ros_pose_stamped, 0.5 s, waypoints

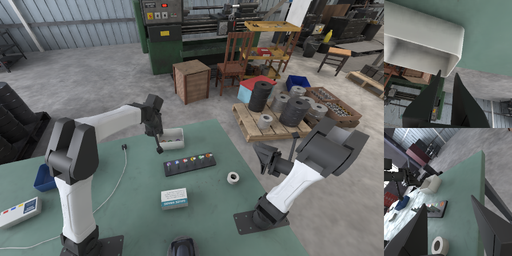R 305 -373 990, 76 61 -20, 44 -73 -53, 75. L 486 70 943, 58 -4 -82, -1 100 -6, 24. Camera -79 -14 1510, 72 -12 -69, -16 -99 0
right_pose: {position: {x: 0.3049, y: -0.3730, z: 0.9899}, orientation: {x: -0.775, y: -0.041, z: -0.513, w: 0.367}}
right_gripper: {position: 0.0750}
left_pose: {position: {x: 0.4856, y: 0.0700, z: 0.9429}, orientation: {x: -0.014, y: 0.953, z: -0.027, w: 0.302}}
left_gripper: {position: 0.0240}

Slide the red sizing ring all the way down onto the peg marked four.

left_pose: {position: {x: 0.4898, y: 0.0758, z: 0.9351}, orientation: {x: 0.021, y: 0.945, z: -0.013, w: 0.325}}
left_gripper: {position: 0.0236}
